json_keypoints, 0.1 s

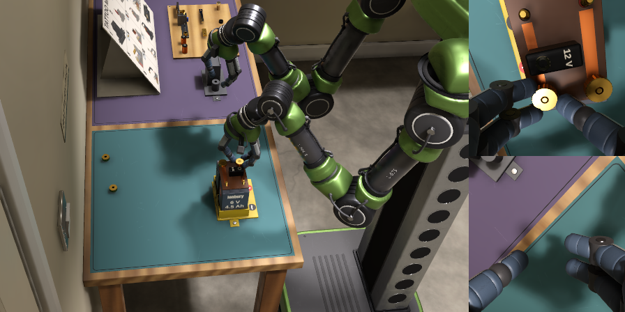R 462 -261 172, 4 -2 -100, -74 67 -4, 30, tips 0 -24 146, 12 23 147, -12 23 146. L 441 10 127, 0 0 -100, 96 -29 0, 12, tips 0 16 145, 12 -17 147, -12 -10 146. Base. Camera 677 1080 1365, -14 -65 -75, -99 14 6
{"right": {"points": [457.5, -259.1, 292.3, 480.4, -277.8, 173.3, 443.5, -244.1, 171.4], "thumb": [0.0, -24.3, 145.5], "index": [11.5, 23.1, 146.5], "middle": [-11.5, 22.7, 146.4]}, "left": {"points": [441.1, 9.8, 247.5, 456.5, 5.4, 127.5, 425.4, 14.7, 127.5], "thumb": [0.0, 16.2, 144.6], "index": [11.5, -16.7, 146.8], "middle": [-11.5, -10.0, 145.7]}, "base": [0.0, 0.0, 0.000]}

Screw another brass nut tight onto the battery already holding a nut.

{"right": {"points": [457.8, -258.7, 292.3, 480.7, -277.6, 173.3, 443.5, -243.7, 171.4], "thumb": [0.0, -24.5, 145.6], "index": [11.5, 23.3, 147.0], "middle": [-11.5, 23.0, 146.7]}, "left": {"points": [441.6, 11.0, 247.8, 459.7, 5.8, 127.7, 423.1, 16.8, 127.8], "thumb": [0.0, 19.4, 144.6], "index": [11.5, -20.1, 146.9], "middle": [-11.5, -14.3, 145.7]}, "base": [0.1, 0.0, 0.000]}
